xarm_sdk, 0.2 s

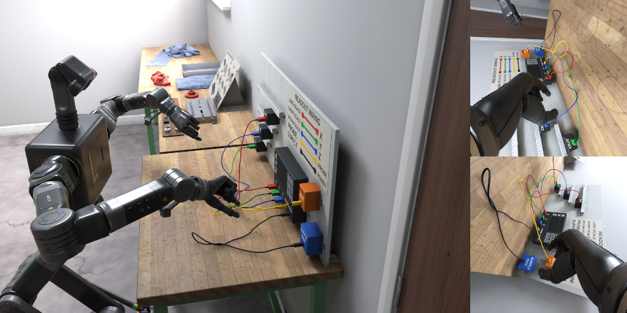R 547 -234 210, 77 -1 -64, 1 100 0, 30, tips 15 16 124, 15 78 125, 6 44 74, -10 40 66, -21 39 60. L 374 328 191, 67 24 -70, -34 94 0, 20, tips 15 -22 124, 15 -71 125, 7 -44 74, -10 -41 66, -21 -39 60. Base. Camera 598 -1306 908, -4 89 -44, 100 3 -3
right.set_servo_cartesian([547.0, -234.1, 210.4, 179.9, 49.9, 179.1])
right.set_gripper_position(262)
right.move_thumb(14.8, 16.3, 124.2)
right.move_index(15.3, 78.0, 125.5)
right.move_middle(5.7, 43.8, 73.8)
right.move_ring(-9.8, 40.4, 66.3)
right.move_little(-21.1, 38.9, 59.9)
left.set_servo_cartesian([374.4, 328.1, 191.2, 179.9, 45.3, -160.2])
left.set_gripper_position(177)
left.move_thumb(15.3, -22.3, 124.1)
left.move_index(15.2, -71.0, 125.2)
left.move_middle(6.7, -43.7, 74.1)
left.move_ring(-9.7, -40.8, 66.4)
left.move_little(-21.0, -39.4, 59.8)
base.move(0.0, 0.0, 0.0)

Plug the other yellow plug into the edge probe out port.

right.set_servo_cartesian([498.3, -259.1, 205.7, 179.3, 48.4, 173.1])
right.set_gripper_position(260)
right.move_thumb(14.9, 16.1, 124.3)
right.move_index(15.3, 78.1, 125.5)
right.move_middle(5.7, 43.9, 73.9)
right.move_ring(-9.9, 40.4, 65.6)
right.move_little(-20.8, 38.7, 60.0)
left.set_servo_cartesian([374.1, 328.0, 191.9, 179.9, 45.4, -160.2])
left.set_gripper_position(174)
left.move_thumb(15.4, -22.1, 124.1)
left.move_index(15.2, -70.9, 125.2)
left.move_middle(6.6, -43.3, 73.9)
left.move_ring(-9.8, -40.7, 65.8)
left.move_little(-21.7, -39.5, 59.3)
